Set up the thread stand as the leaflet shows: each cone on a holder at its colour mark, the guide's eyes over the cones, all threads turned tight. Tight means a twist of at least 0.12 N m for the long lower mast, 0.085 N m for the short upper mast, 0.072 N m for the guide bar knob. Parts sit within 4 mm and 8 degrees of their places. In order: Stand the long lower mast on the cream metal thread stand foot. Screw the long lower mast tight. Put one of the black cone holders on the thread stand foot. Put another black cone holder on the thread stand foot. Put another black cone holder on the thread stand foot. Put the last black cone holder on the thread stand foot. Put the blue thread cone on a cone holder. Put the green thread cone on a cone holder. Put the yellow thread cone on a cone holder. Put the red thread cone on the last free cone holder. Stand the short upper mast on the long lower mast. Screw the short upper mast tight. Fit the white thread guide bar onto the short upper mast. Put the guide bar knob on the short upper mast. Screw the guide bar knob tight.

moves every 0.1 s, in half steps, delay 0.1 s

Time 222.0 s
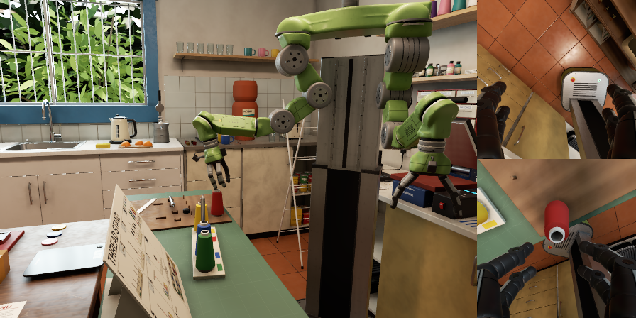C510 R477585569527596495517501599058t518463647i518537647m482537647r482463647e537522576 L620570459500600500411500546126t518574647i518426647m482426647r482574647e633531531

R496550503
R498556504
R499546502
R502528501
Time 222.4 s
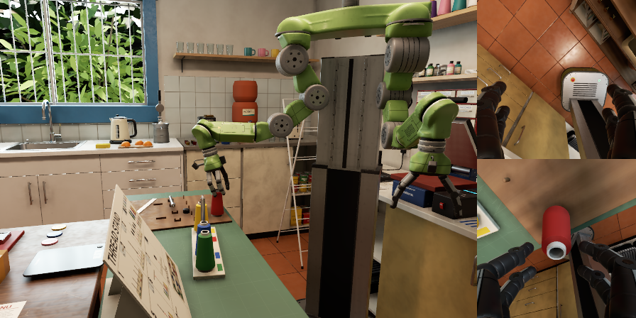C510 R476594569528596495517501599058t518463647i518537647m482537647r482463647e535526576 L621570459500600500411500546126t518574647i518426647m482426647r482574647e633531531

hold
hold
hold
Rt500506500i500494500m500494500r500506500
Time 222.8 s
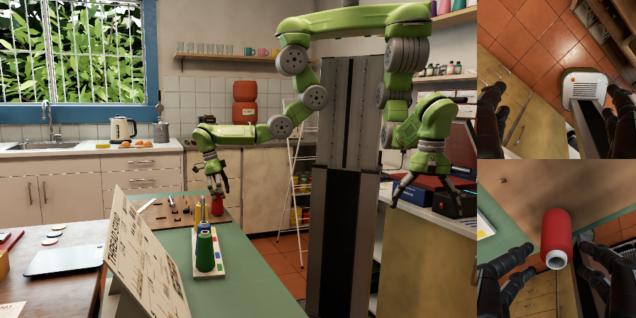C510 R476596569528596495517501599058t518463647i518537647m482537647r482463647e536528576 L620570459500600500411500546126t518574647i518426647m482426647r482574647e633531531

Rt500512500i500489500m500489500r500511500
Rt500513500i500488500m500488500r500512500
Rt500503499i500496499m500496499r500504499
Rt500508497i500488497m500488497r500512497
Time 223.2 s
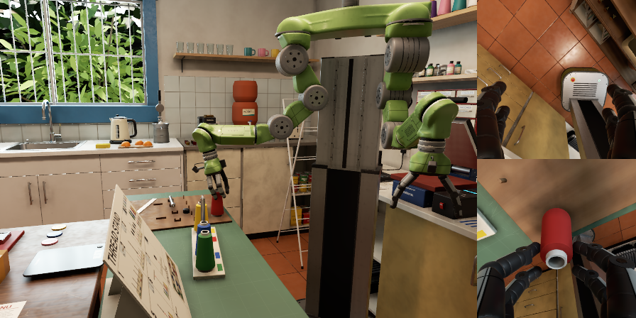C510 R476596569527596495517501599038t518474647i518528647m482527647r482473647e536528576 L620570459500600500411500546126t518574647i518426647m482426647r482574647e633531531

Rt500514495i500480494m500481494r500519494
Rt500517495i500476492m500477493r500523493
hold
R501484498t500518495i500476492m500491497r500509497
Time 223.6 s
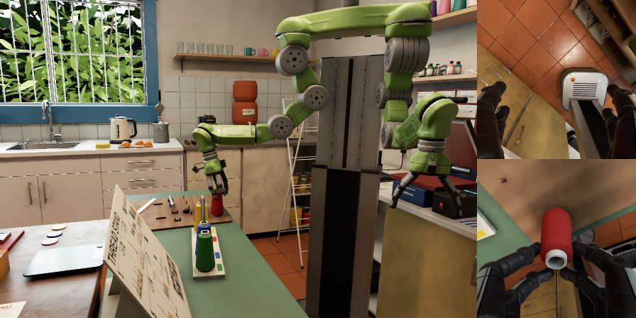C510 R477596569528596495517501599034t518476646i518525646m482509641r482492641e536528576 L620570459500600500411500546126t518574647i518426647m482426647r482574647e633531531

R500456496500502500500t500514496i500480494m500500501r500499501
R497434471500514500500t500510498i500485497m500505503r500495503
R492424433500532500500t500507498i500488497m500508503r500492503
R488424401500546500500t500506498i500491498m500510503r500490503
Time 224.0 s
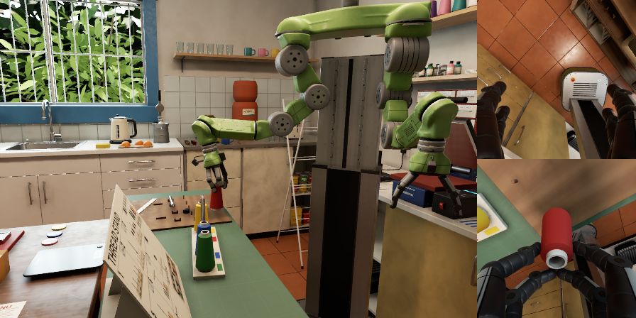C510 R476587564527596493524501597034t518476647i518526647m482509642r482491642e536525576 L620570459500600500411500546126t518574647i518426647m482426647r482574647e633531531

R486426387501552498500t500505499i500493499m500509503r500491503
R485426384499554497500t500504499i500494499m500507502r500493502e473482482
R483426384498554499500i500495499m500505502r500495502e471480478
R484426386498554499500t500503499m500504501r500496501e471482474
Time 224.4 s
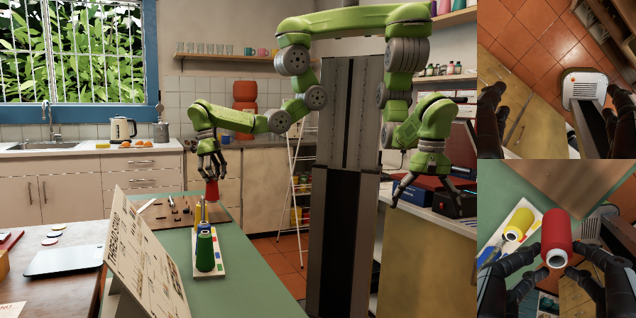C510 R472571541523596484558500582035t518475647i518527647m482519645r482481645e532522573 L620570459500600500411500546126t518574647i518426647m482426647r482574647e633531531

R484424386498554499500m500502500r500498500e466486469
R483432384498554499500t500504499i500493498m500500499r500501500
R482446381497556501500t500507498i500490497m500496499r500504499
R485490398497548501500t500510497i500485495m500491497r500509497
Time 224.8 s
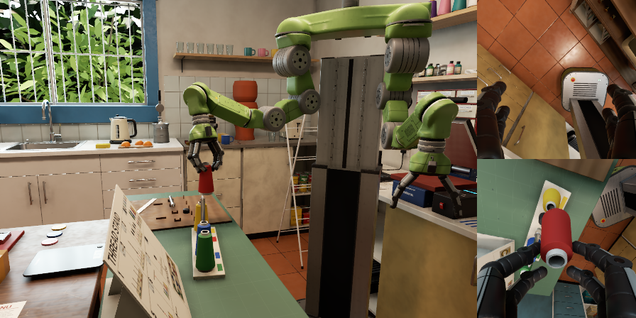C510 R468557516515596477584499554036t518475647i518526647m482521645r482479646e525519566 L621570459500600500411500546126t518574647i518426647m482426647r482574647e633531531

R492556433497532501500t500511497i500484495m500491497r500509497
R497590467498518499500i500486496m500494498r500505498
R500578491t500509497i500488497m500500501r500500501
R500548500t500507498i500491498m500505502r500495502
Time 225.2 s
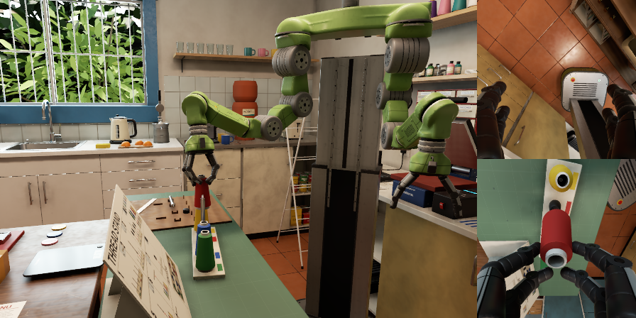C510 R466568503511596475594499535034t518475647i518526646m482512643r482488643e521528561 L620570459500600500411500546126t518574647i518426647m482426647r482574647e633531531

R503520504t500505499i500493499m500506502r500494502
Rt500504500i500494499m500506502r500494502
Rt500503499i500495499m500505501r500495501
R500500500499500502500t500503499m500504501r500496501
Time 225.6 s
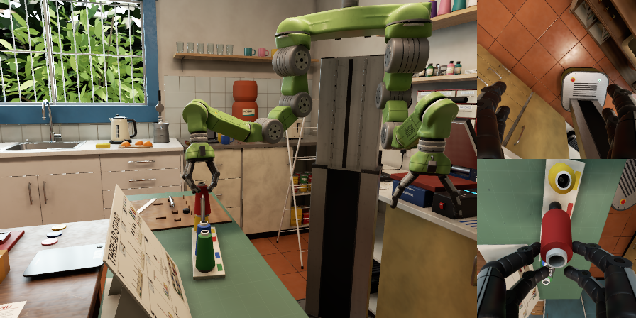C510 R466573503510596474594499535035t518475647i518526647m482518645r482482645e522530561 L621570459500600500411500546126t518574647i518426647m482426647r482574647e633531531

Ri500496499m500503501r500497501
R501498503i500495499r500499500
R501510503t500508498i500490497m500495498r500505498
R499532502i500488497m500493498r500506498
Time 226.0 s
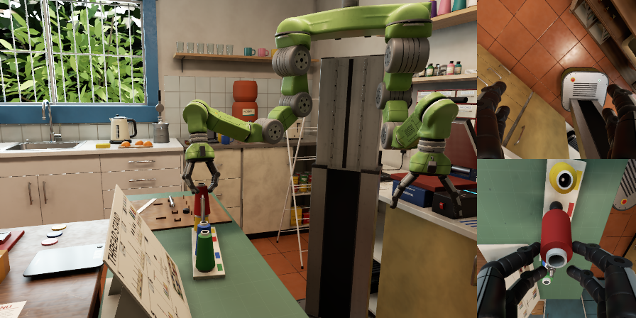C510 R466573503510596473594500535036t518475647i518526647m482522646r482479646e522531561 L620570459500600500411500546126t518574647i518426647m482426647r482574647e633531531

R499552502t500509498r500506498
R502564501t500508498i500489497m500498499r500502499
R504568502t500506499i500491498m500502501r500499501
R504564502t500505499i500493498m500504501r500496501
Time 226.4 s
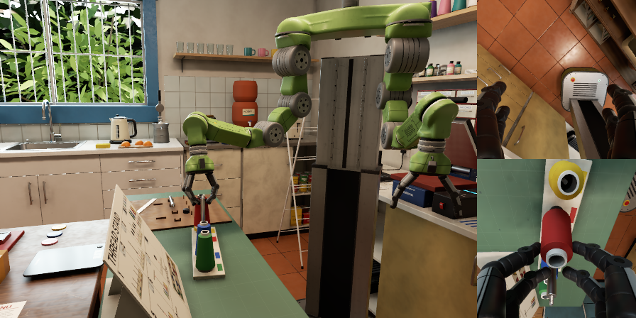C510 R466585503510596474594499535035t518475647i518526647m482515644r482485644e523534562 L620570459500600500411500546126t518574647i518426647m482426647r482574647e633531531

R504552502t500504499i500494499m500505502r500495502
R504538502i500495499m500504501
R504520502t500503499m500503501r500497501
R502506501i500495499m500502500r500498500
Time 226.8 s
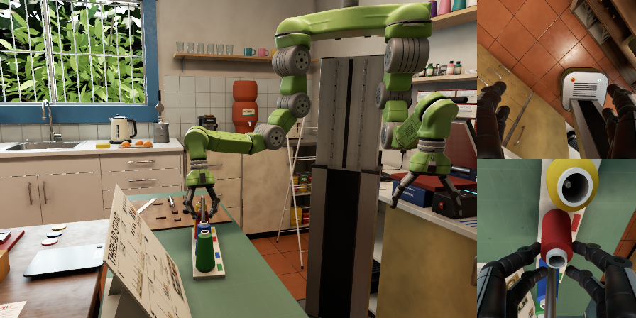C510 R466595503510596473594500535035t518475647i518527647m482520646r482480646e524537562 L620570459500600500411500546126t518574647i518426647m482426647r482574647e633531531

Ri500495499m500502500r500498500
Rt500504499i500494499m500500499r500499500
Rt500507498i500489497m500495499r500505499
Rt500503500i500494499m500497500r500503500
R500502504t500499500i500500501m500501500r500499500
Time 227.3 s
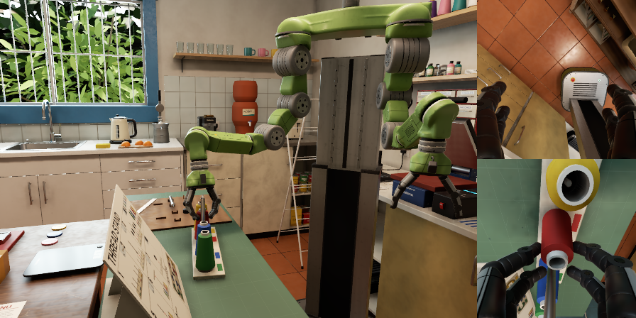C510 R466595503510596473594500535035t518476647i518527647m482521645r482479646e524537562 L621570459500600500411500546126t518574647i518426647m482426647r482574647e633531531

Ri500501500m500504500
Rt500498500i500502500m500505500r500495500
Rt500498500i500502500m500504501r500496500
Rt500497500i500503500m500504501r500496500
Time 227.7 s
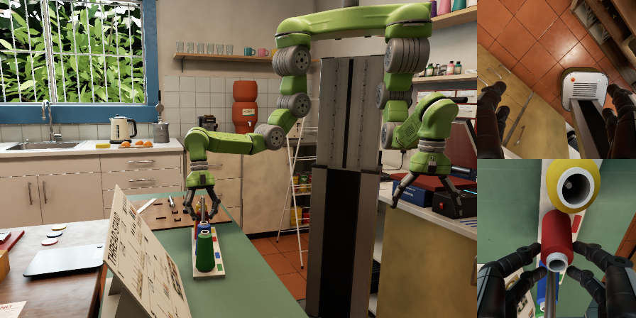C510 R466596503510596474594500535039t518474647i518528647m482522645r482478646e524537563 L621570459500600500411500546126t518574647i518426647m482426647r482574647e633531531

Rt500492500i500508500m500510501r500490501
Rt500490500i500509500m500513501r500487501
Ri500506499m500511500
hold
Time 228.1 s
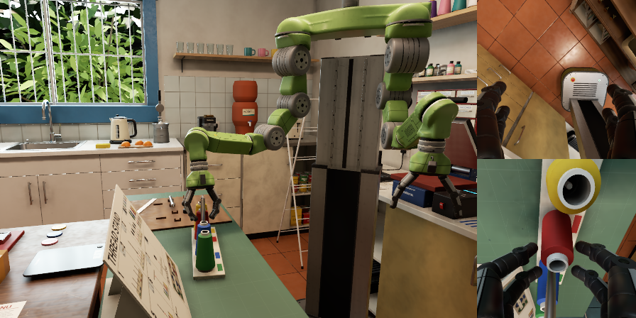C510 R466596503510596474594500535052t518467647i518535647m482531647r482469646e524537563 L620570459500600500411500546126t518574647i518426647m482426647r482574647e633531531

Rm500503500
hold
R502498501
hold
R502488501
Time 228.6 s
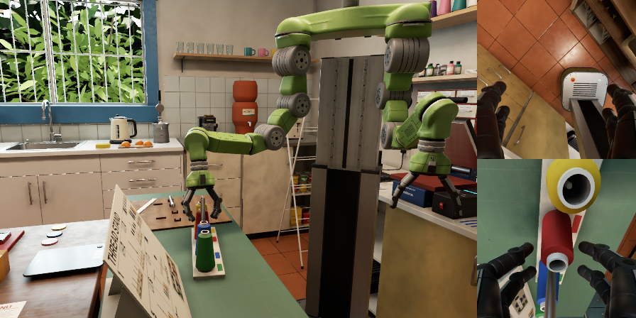C510 R466596503510596474594500535058t518463647i518537646m482537647r482463647e524537563 L620570459500600500411500546126t518574647i518426647m482426647r482574647e633531531

R502472501
R501458503
R501448503
R502456501
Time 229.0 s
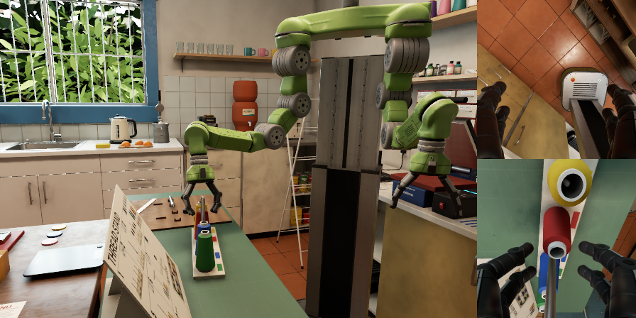C510 R466589503510596473594500535059t518462647i518537646m482537647r482463647e524536563 L620570459500600500411500546126t518574647i518426647m482426647r482574647e633531531

R502478501
hold
hold
hold
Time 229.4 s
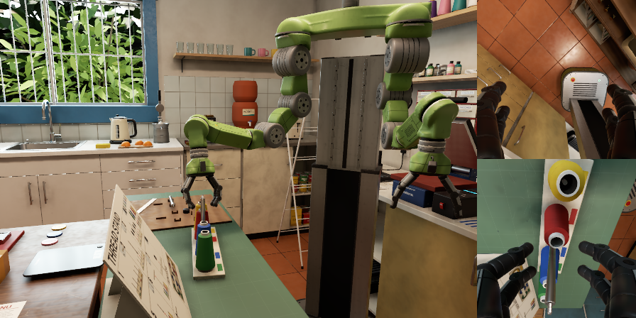C510 R466585503510596473594500535059t518462647i518537646m482537647r482463647e524535562 L621570459500600500411500546126t518574647i518426647m482426647r482574647e633531531

hold
R495474513t500503500i500497500m500497500r500503500
R489456530502500501500t500509500i500492500m500492500r500508500
R472472564504502505500t500512500i500488500m500488500r500512500
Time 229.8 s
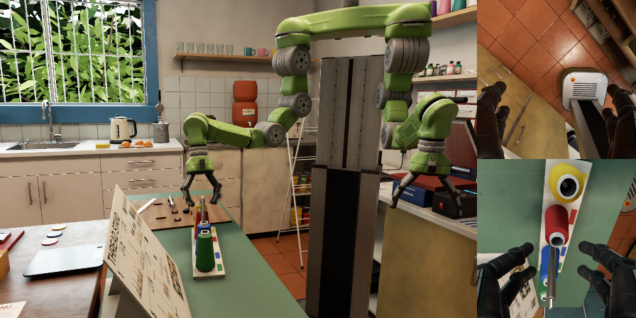C510 R465582505510596473594500535056t518464647i518536646m482536647r482464647e524534563 L620570459500600500411500546126t518574647i518426647m482426647r482574647e633531531

R457500597506502505500t500513500i500488500m500488500r500512500
R448518615506502505500t500511500i500488500m500488500r500512500
R447522617506502505500t500506500i500495500m500494500r500505500
R447526617508502506500t500504500i500495500m500495500r500505500
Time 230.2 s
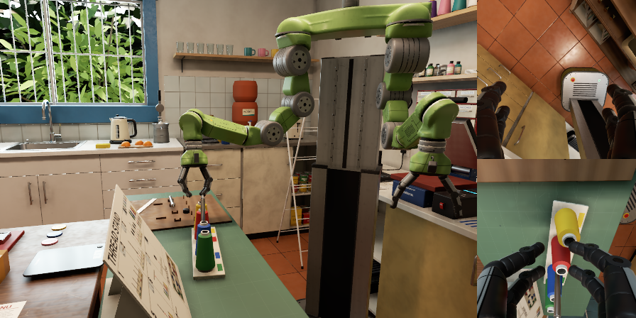C510 R456582525506597477594502533028t518479647i518523646m482523647r482478647e523533567 L621570459500600500411500546126t518574647i518426647m482426647r482574647e633531531

R447526617508500506500t500504499i500496499m500495499r500505499
R449524618508500506500t500508497i500490497m500489496r500511496
R449522618508502506500t501500500i500499500m500499500r500501500
R449524618510502507500
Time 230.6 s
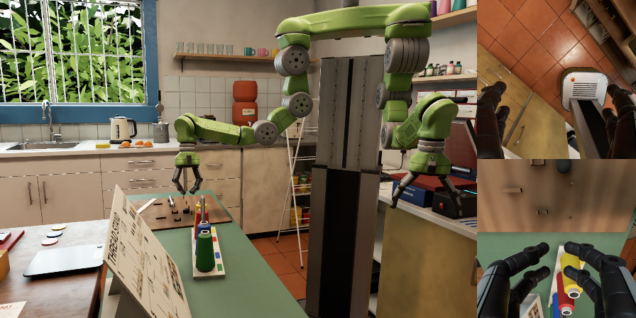C510 R445588549502598481594504533015t518485645i518516645m482515645r482485645e520533572 L620570459500600500411500546126t518574647i518426647m482426647r482574647e633531531

R447524617510502507500t500496501
R447524617507502508500
R447524617507502508500
R449524618509500509500
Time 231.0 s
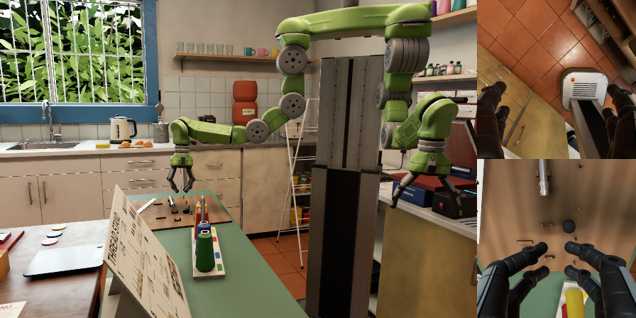C510 R434593573498599485595507532021t518481646i518519646m482518647r482482647e513532578 L620570459500600500411500546126t518574647i518426647m482426647r482574647e633531531

R449522618510500507500
R448522615508502506500
R448522615507502508500
R448522615509502509500
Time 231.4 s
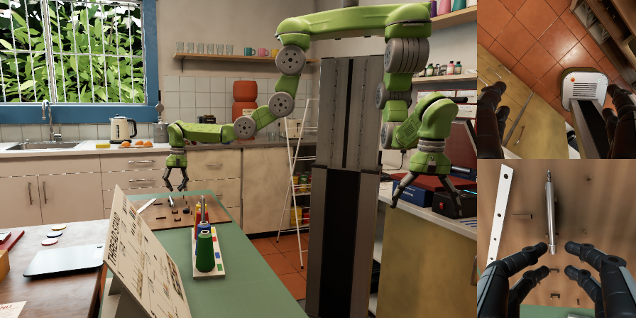C510 R422598598494599490594509532021t518481646i518519646m482519647r482482647e502529586 L620570459500600500411500546126t518574647i518426647m482426647r482574647e633531531

R451520610509502509500
R462514586
R477508558504500505500
R488502528504500505500
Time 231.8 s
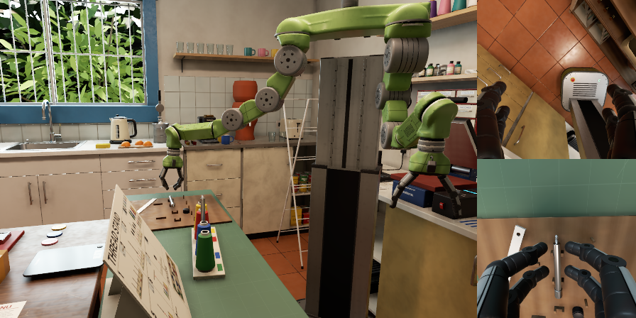C510 R413603618491599494594511531021t518481646i518519646m482519647r482482647e491522596 L620570459500600500411500546126t518574647i518426647m482426647r482574647e633531531

hold
R503498499
hold
hold
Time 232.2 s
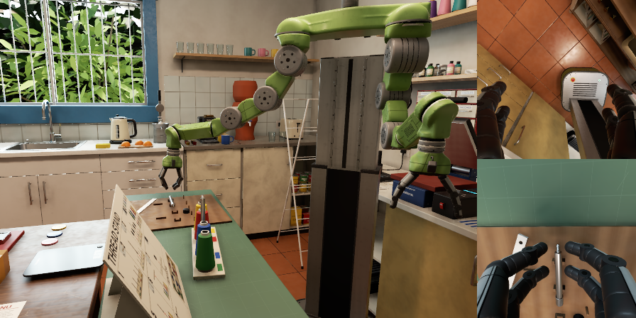C510 R412603620489599496594512532021t518481646i518519646m482519647r482482647e489520597 L621570459500600500411500546126t518574647i518426647m482426647r482574647e633531531

hold
R500500500
R500500500
hold
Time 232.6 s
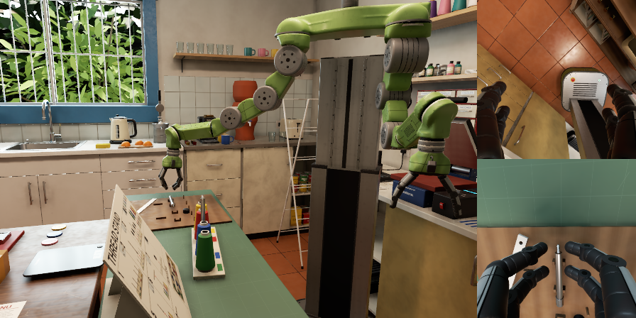C510 R412603620489599496594512532021t518481646i518519646m482519647r482482647e489520597 L620570459500600500411500546126t518574647i518426647m482426647r482574647e633531531

hold
R501524498
R501548498
R500554500
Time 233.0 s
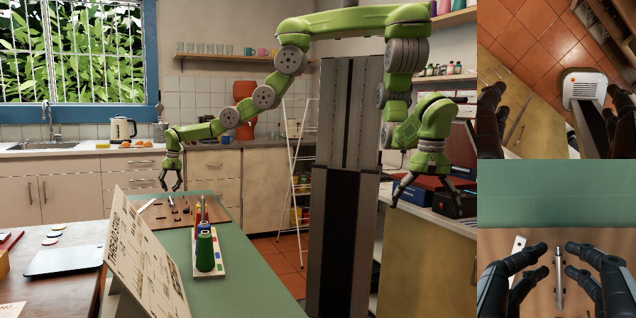C510 R412607620489599496594512532021t518481646i518519646m482519647r482482647e488520598 L621570459500600500411500546126t518574647i518426647m482426647r482574647e633531531

R500542500
R502522501
R503506499
hold
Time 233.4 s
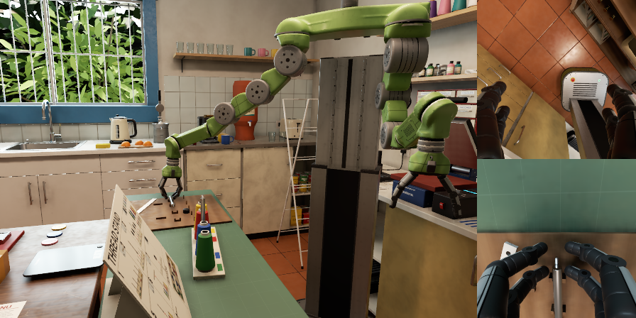C510 R411615620489599496594512532021t518481646i518519646m482519647r482482647e482516600 L620570459500600500411500546126t518574647i518426647m482426647r482574647e633531531

R504496500502498501500
hold
hold
hold
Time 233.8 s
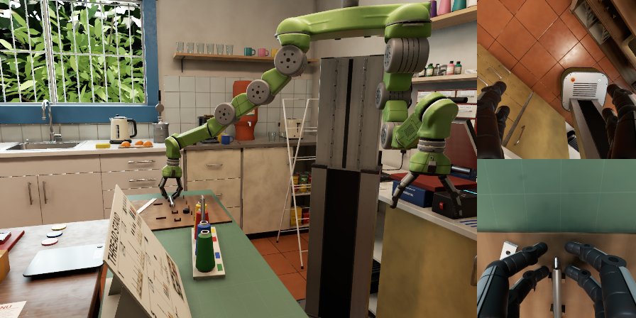C510 R411615620489599496594512533021t518481646i518519646m482519647r482482647e483516599 L620570459500600500411500546126t518574647i518426647m482426647r482574647e633531531

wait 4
Rt500504500i500496500m500495500r500505500
R504498500
Rt500504500i500496500m500495500r500505500
Rt500504500i500496500m500495500r500505500
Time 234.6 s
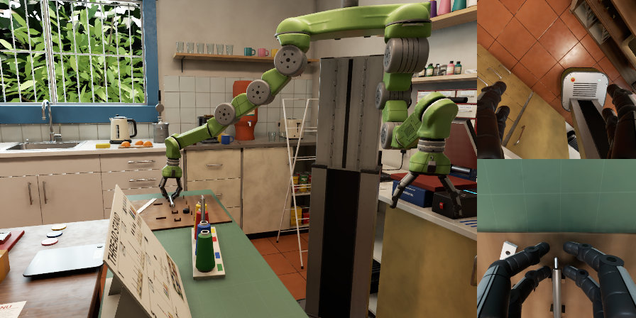C510 R411615620489599496594512533015t518485646i518516646m482515647r482485647e483516599 L620570459500600500411500546126t518574647i518426647m482426647r482574647e633531531

Rt500504500i500496500m500495500r500501500
Rt500504501i500496501m500499500
Rt500504500i500496500r500500499
R503498499t500505500i500495500
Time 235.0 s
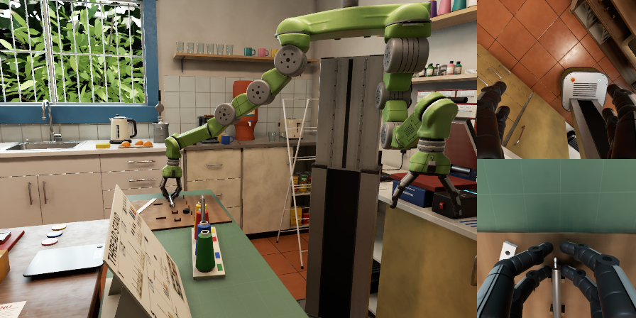C510 R412615620489599496594512533007t518489647i518512647m482513647r482485647e483517599 L620570459500600500411500546126t518574647i518426647m482426647r482574647e633531531

Rt500506500i500494500
Ri500495500
Rt500501499i500498499m500496498r500502499
Rt500503497i500493496m500491496r500508497
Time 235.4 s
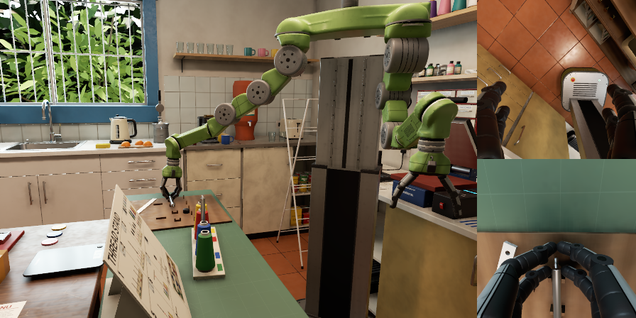C510 R411615620489599496594512533000t518494647i518508647m482514647r482485647e483516599 L620570459500600500411500546126t518574647i518426647m482426647r482574647e633531531

Rt500502498i500496497m500493498r500506498
hold
R503498499497502501500
hold
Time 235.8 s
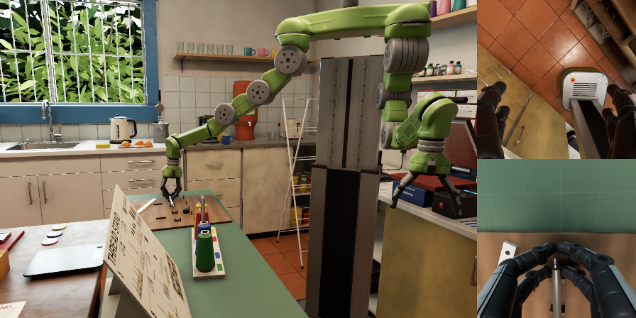C510 R411615620489599496594512532000t518494646i518507646m482512647r482486646e483517599 L620570459500600500411500546126t518574647i518426647m482426647r482574647e633531531

R504496502500500500500
R504492502
R503478495502500496500e511512492
R505458487503498490500e510512485
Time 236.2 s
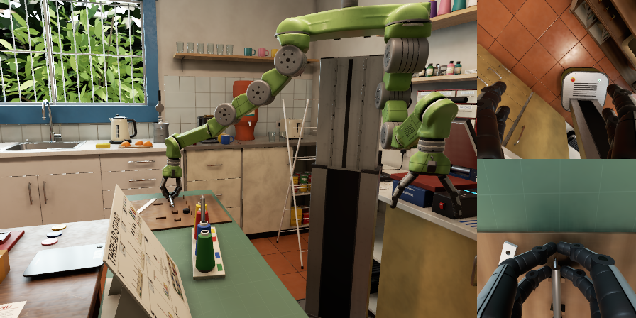C510 R412614620489599496594511532000t518494646i518507646m482512647r482485646e483517599 L620570459500600500411500546126t518574647i518426647m482426647r482574647e633531531

R506438479505498487500e508510480
R511426470506500485500e508508475
R513430462512502490500
R514442460525502499500
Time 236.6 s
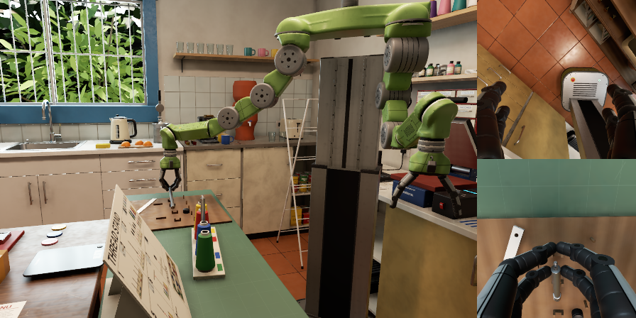C510 R413601615498600500595502532000t518494646i518507646m482512647r482486646e486520595 L620570459500600500411500546126t518574647i518426647m482426647r482574647e633531531

R518456460535500507500
R518460460539500511500
R515466463537500512500
R512474468530500511500
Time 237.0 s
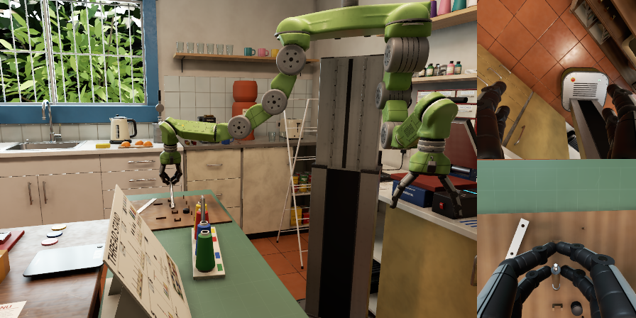C510 R416592607492597524595500532000t518494646i518507646m482512647r482486646e496529584 L620570459500600500411500546126t518574647i518426647m482426647r482574647e633531531

R509482478521500506500
R505492489512500504500
hold
hold
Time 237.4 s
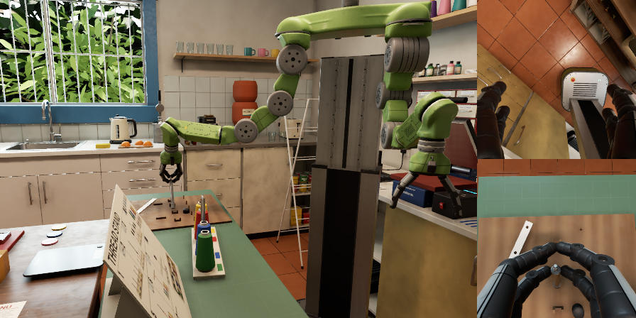C510 R417589604487592537595500532000t518494646i518507646m482512647r482486646e502532578 L620570459500600500411500546126t518574647i518426647m482426647r482574647e633531531

hold
R504488484508492502500
R505480469517482506500
R508474457528476512500
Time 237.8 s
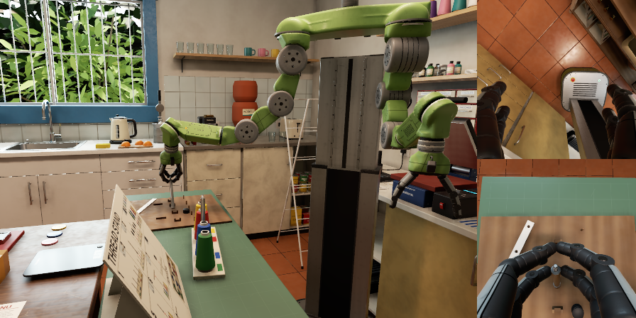C510 R417588602485590540593500536000t518494646i518507646m482512647r482486646e503532577 L620570459500600500411500546126t518574647i518426647m482426647r482574647e633531531

R513476457532474516500
R516482456535474520500
R521490459535476520500
R524494463532478521500
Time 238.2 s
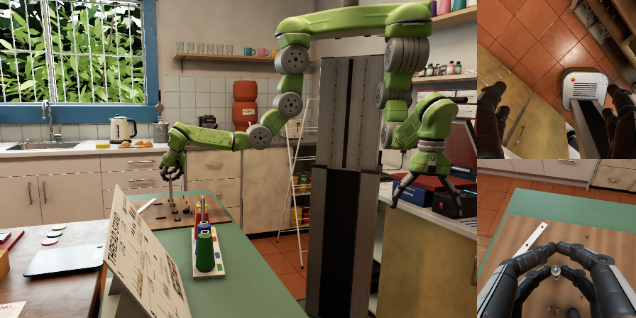C510 R419583593466576555585500553000t518494646i518507646m482512647r482486646e514538572 L620570459500600500411500546126t518574647i518426647m482426647r482574647e633531531

R523498469528480521500
R516506481518486514500
R509512491508494506500
R503510499
